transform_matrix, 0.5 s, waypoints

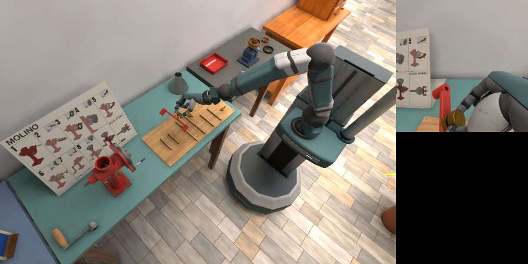R 508 -450 148, 75 -3 -66, -8 -100 -4, 12, tips 15 28 124, 16 64 125, 7 45 63. Base. Camera 943 3 944, -44 -34 -83, -70 71 9
matrix: 0.658 -0.076 0.749 0.508 -0.081 -0.996 -0.031 -0.450 0.749 -0.040 -0.662 0.148; gripper: 0.012; thumb: 0.015 0.028 0.124; index: 0.016 0.064 0.125; middle: 0.007 0.045 0.063
base: 0.000 0.000 0.000

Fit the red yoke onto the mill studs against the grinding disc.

matrix: 0.191 -0.155 0.969 0.628 -0.502 -0.864 -0.039 -0.430 0.843 -0.479 -0.243 0.158; gripper: 0.000; thumb: 0.017 0.047 0.118; index: 0.018 0.047 0.119; middle: 0.007 0.044 0.063
